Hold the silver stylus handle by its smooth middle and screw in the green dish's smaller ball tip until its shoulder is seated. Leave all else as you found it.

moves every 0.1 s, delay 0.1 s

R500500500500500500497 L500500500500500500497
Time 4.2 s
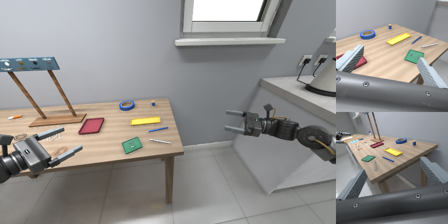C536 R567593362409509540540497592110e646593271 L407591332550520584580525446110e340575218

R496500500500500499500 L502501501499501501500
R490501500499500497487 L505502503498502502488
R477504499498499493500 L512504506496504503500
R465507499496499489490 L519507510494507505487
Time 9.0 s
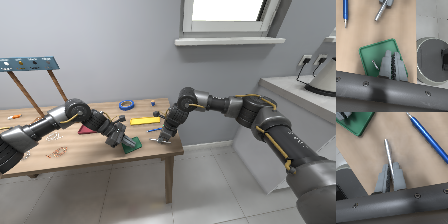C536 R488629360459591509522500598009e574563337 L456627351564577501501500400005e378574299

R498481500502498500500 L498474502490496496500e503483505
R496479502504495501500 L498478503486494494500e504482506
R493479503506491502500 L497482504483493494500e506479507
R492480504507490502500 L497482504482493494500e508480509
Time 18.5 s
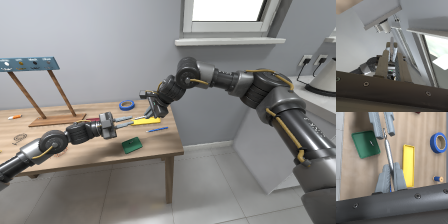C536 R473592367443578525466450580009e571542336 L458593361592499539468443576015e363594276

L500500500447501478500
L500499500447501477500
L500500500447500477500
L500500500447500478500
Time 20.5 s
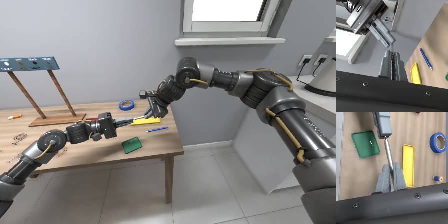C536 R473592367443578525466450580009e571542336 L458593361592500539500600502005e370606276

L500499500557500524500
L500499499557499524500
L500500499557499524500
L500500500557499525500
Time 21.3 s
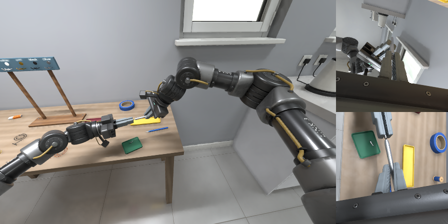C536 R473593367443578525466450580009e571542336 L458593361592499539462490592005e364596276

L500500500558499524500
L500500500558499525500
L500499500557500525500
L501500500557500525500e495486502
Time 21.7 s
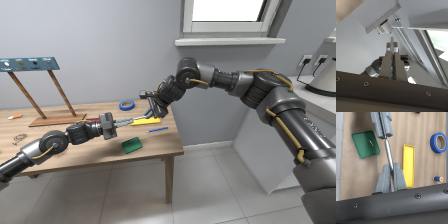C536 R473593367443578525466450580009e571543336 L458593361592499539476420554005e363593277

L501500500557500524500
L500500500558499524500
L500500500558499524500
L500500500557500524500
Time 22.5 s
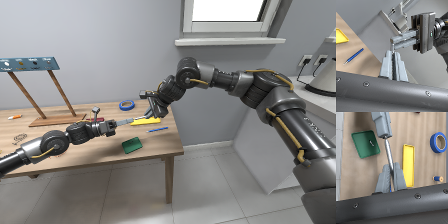C536 R473592367443578525466450580009e571542336 L458593361592499539533450420005e360584279

L500500500557500524500
L500500500557500525500e499487504
L501500500557500525500
L501500500557499524500
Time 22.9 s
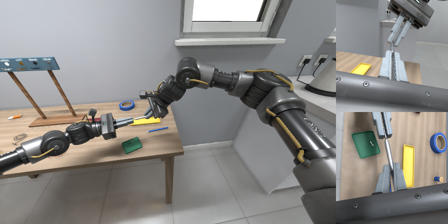C536 R473593367443578525466450580009e571542336 L458593361592500539537531412005e360580280

L500499500555500523510
L500500500536500515508
L500500500516500507500
hold
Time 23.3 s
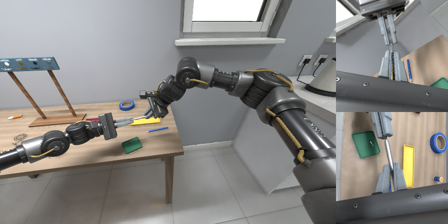C536 R473592367443578525466450580009e571542336 L458593361592499539520586454007e360577281

hold
hold
L500499499478500491500
L500499500457500482500e500503499
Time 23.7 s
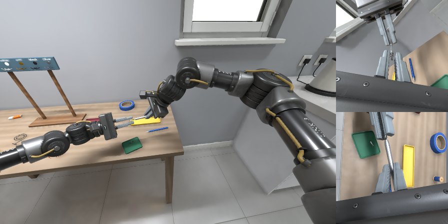C536 R473592367443578525466450580009e571542336 L458593361592500539519587455013e360577281

L500500500444501476500
L500501500443501476500
L500500500442500475500
L500499500442500476500
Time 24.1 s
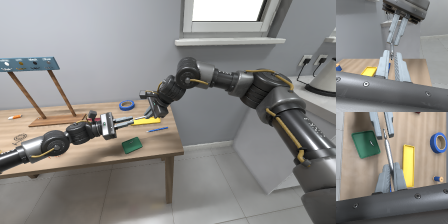C536 R473592367443578525466450580009e571542336 L458593361592500538537527411013e360579280

L500500499442500476500
L500500499443500476500
L501500500443500476500
L500500500443500476500e502508499
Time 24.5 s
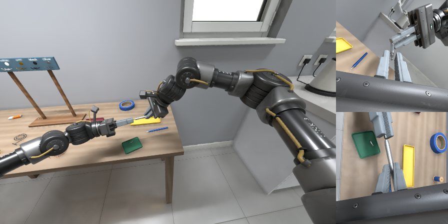C536 R473592367443578525466450580009e571542336 L458593361592500539533446423013e360584278

L500500500443501476500
L500500500443500476500
L501500500443500476500
L500500500443500476500
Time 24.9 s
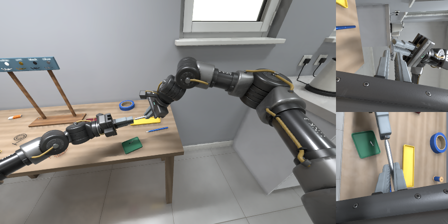C536 R473592367443578525466450580009e571542336 L458593361592500539506401485013e361588278

L500500499442500475500e503510498
L500500500443500476500
L500499500442500475500
L500500500443501476500
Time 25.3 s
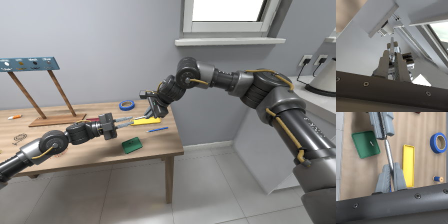C536 R473592367443578525466450580009e571542336 L458593361592500539476422557013e362592277

L500500499443501476500
L501499500443501476500e504508500
L500500500442500476500
L500499500443500476500
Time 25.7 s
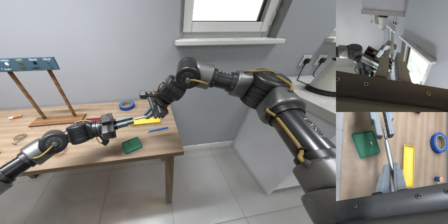C536 R473592367443578525466450580009e571542336 L458593361592500539461494592013e364596276

L500500500443500476500
L501500500443500476500
L500500500443500476500
L500499500443500475500e506509500
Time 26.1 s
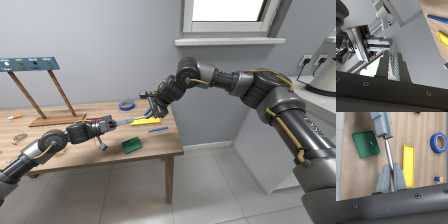C536 R473592367443578525466450580009e571542336 L458593361592500539472570565013e367601276

L500500500443500475500
L500499500446500477500
L500500499464501485500
hold
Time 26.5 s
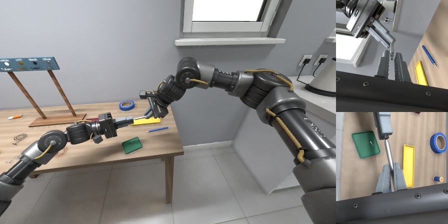C536 R473592367443578525466450580009e571542336 L458593361592500539501600499013e369605276

L500500500
L500500500500500500487
hold
hold
hold
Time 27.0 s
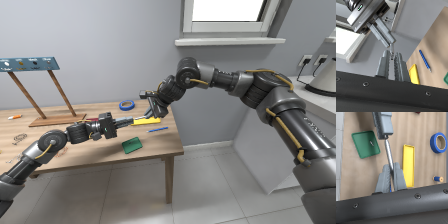C536 R473592367443578525466450580009e571542336 L458593361592500539503600492006e370605276

hold
hold
L500500500504500501500
L501500500522500509500
L501500500542500518500
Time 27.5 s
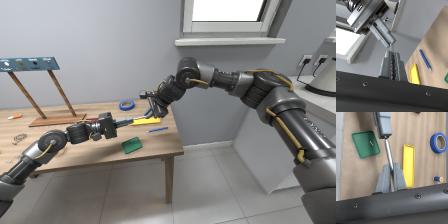C536 R473592367443578525466450580009e571542336 L458593361592499539502600496004e370605276

L500499500554499523500
L500499499557499524500
L500500499557500524500e491487500
L500500500558500525500
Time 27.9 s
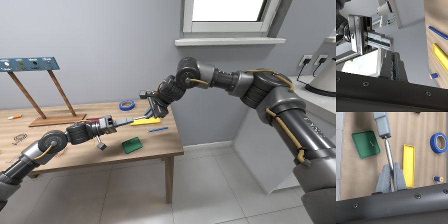C536 R473592367443578525466450580009e571542336 L458593361592499539474575561004e368603276

L501500500557500524500
L500500500557499524500
L500500499556499524500
L500500500557499525500e494486501
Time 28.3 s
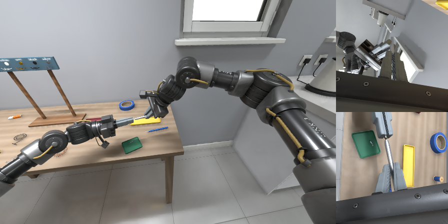C536 R473592367443579525466450580009e571542336 L458592361592499539461501592004e365598276

L500500500558500525500
L500500500557500525500
L501500500557500524500
L500500500558499524500
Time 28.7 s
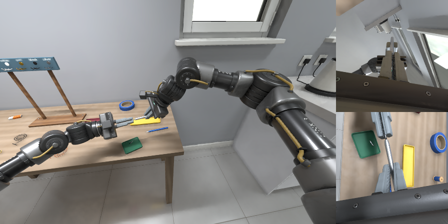C536 R473593367443579525466450580009e571542336 L458593361592500539474426562004e363593277

L501500500557499524500
L501500500558499525500e496486503
L501500500557500525500
L500499500557500524500
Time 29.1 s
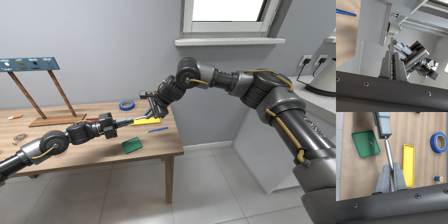C536 R473593367443579525466450580009e571542336 L458593361592500539503401491004e362589277

L500500500557500524500
L500500500557499524500
L501500500557499524500
L501500500557500524500e498488503
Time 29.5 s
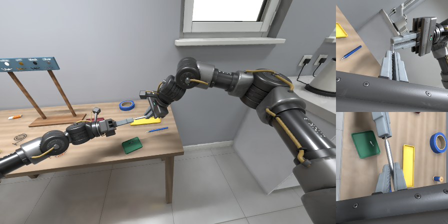C536 R473593367443579525466450580009e571542336 L458593361592500539531441426004e361585278

L501500500557500524500
L500500500558500525500
L500500500557499524500
L500499500558500525500
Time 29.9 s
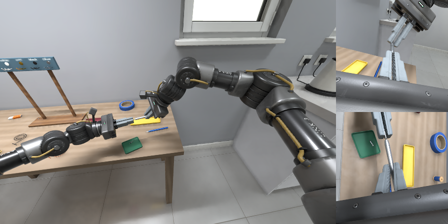C536 R473592367443579525466450580009e571542336 L458593361592500539538520410004e360581279

L501500500557500524500e500486505
L501499500554500523510
L501500500537500515509
L500499500516500507500
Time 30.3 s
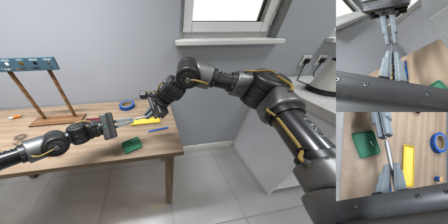C536 R473592367443578525466450580009e571542336 L458593361592500539521584450004e360576281

hold
L500500500
L500500499500500500500
hold
L500500500
hold
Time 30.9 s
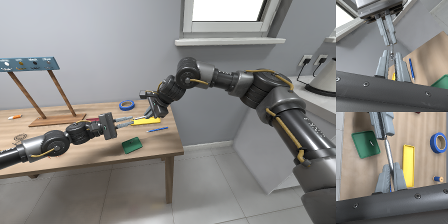C536 R473592367443578525466450580009e571542336 L458593361592500539519588456013e360576281

hold
L500500500478500491500
L500500499457500482500
L500500499444500476500
L500499500443500476500
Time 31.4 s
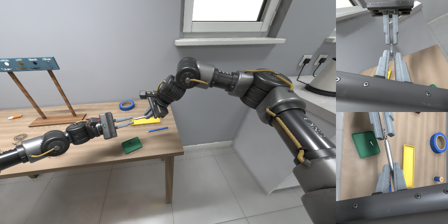C536 R473592367443578525466450580009e571542336 L458593361592500539530563429013e360577280

L500500500443500476500
L500500500443500476500
L501500500443500476500
L500499500443500476500e501508498
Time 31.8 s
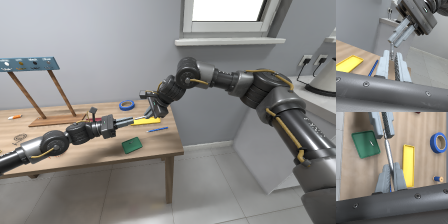C536 R473592367443578525466450580009e571542336 L458593361592500539538485409013e360582279

L500500500443500476500
L500500500443500476500
L501500500442501475500
L500499500442500475500
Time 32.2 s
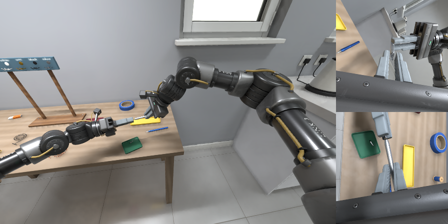C536 R473592367443578525466450580009e571542336 L458593361592500539522417449013e361586278

L500500500443500476500e502508498
L500500499443500476500
L500499499443501475500
L500500500443501475500
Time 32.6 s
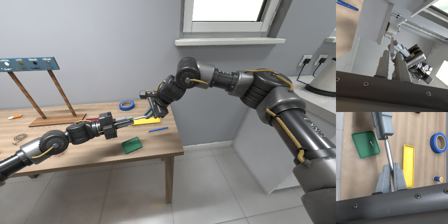C536 R473592367443578525466450580009e571542336 L458593361592500539490403523013e362590277

L500500500443500476500
L501500500443500477500e503508499
L501499500443501476500
L500499500442501475500
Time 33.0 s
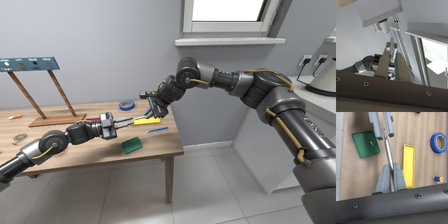C536 R473592367443578525466450580009e571542336 L458593361592500539465454582013e363594276

L500500500443501476500
L500500500442500476500
L500500500443500476500e505509499
L500500499443500476500
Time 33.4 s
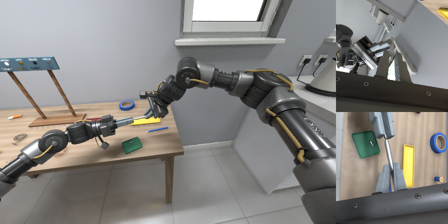C536 R473592367443578525466450580009e571542336 L458593361592500539464536586013e366599276

L500500500444501476500
L500500500442501475500
L500500500442500476500
L500500500446500478500
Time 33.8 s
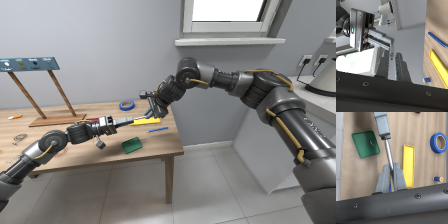C536 R473593367443578525466450580009e571542336 L458593361592499539486593534013e368603276

L501499500464500485500
hold
hold
L500500500500500500487
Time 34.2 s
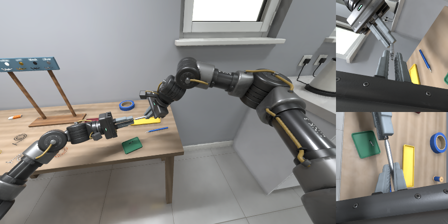C536 R473593367443578525466450580009e571542336 L458593361592500539503600493013e370606276

hold
hold
hold
L500500499504500501500e497497499
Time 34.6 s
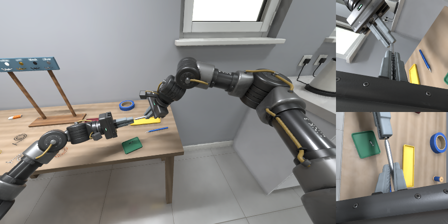C536 R473593367443578525466450580009e571542336 L458593361592500539503600493004e370606276

L500500499522500509500
L500500499542500518500
L500499500554500523500
L500500500556500524500
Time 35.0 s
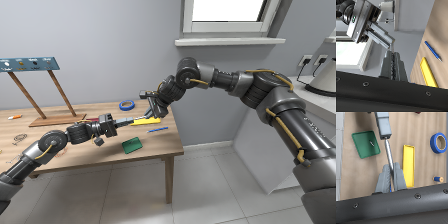C536 R473593367443579525466450580009e571542336 L458593361592500539488595529004e369604276

L500500500557500524500
L500500499557500524500e492487500
L500500499558500524500
L500500499558499525500
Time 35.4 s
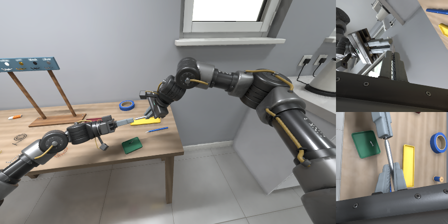C536 R473593367443579525466450580009e571543336 L458593361592499539465541584004e366600276

L500500500557499525500
L500500500557499524500
L500500500557500524500e494487502
L500500500556500524500
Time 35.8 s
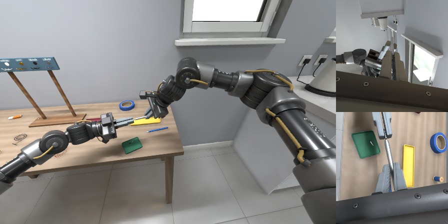C536 R473593367443579525466450580009e571543336 L458593361592499539464460584004e364596276

L500500500557499525500
L500500499558499525500
L500500499557499524500
L500500500557500524500
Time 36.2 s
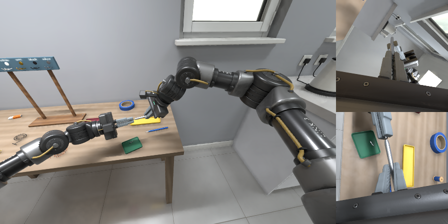C536 R473592367443579525466450580009e571542336 L458593361592500539487405529004e362591277

L500500500557500524500e497487503
L500500500558500525500
L500500500558499525500
L500499500557499524500
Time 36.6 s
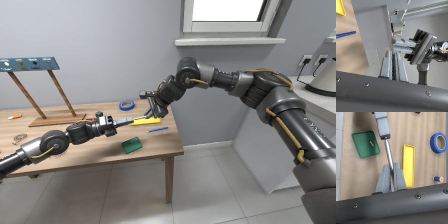C536 R473592367443578525466450580009e571542336 L458593361592500539519413454004e361587278

L500500500557500524500
L500499500557500524500
L500500500557500524500e498487503
L500500500557500524500
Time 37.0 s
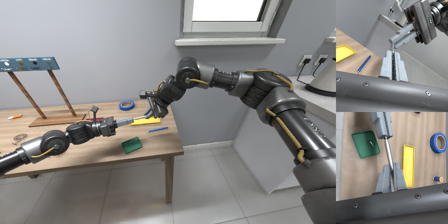C536 R473592367443578525466450580009e571542336 L458593361592500539538479410004e360583279

L500500500557500524500
L500500500557500524500
L500500499558499524500
L500499499554499523510
